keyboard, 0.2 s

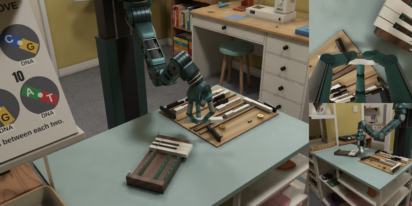R 133 723 1200, 1 100 2, -88 0 48, 19, tips 0 -17 151, 13 8 152, -19 11 152. Base. Camera 836, -3 47 88, 100 6 0

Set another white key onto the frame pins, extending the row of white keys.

> a46 s32 e8 x15
